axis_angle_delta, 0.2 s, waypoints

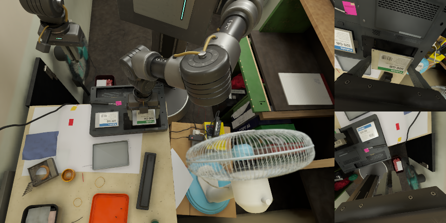R 372 -239 984, 0 0 -100, 34 -94 0, 10. L 438 47 808, 25 11 -96, -42 91 0, 99. Base. Camera 681 157 1529, -38 -3 -92, -32 94 10

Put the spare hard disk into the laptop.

right position: 0.0 0.1 0.0; rotation: -0.72 0.67 0.16 0.1; gripper: 0.0
left position: -0.2 0.2 -0.2; rotation: 0.47 -0.66 -0.59 0.2; gripper: 8.8
base: 0.0 0.0 0.0
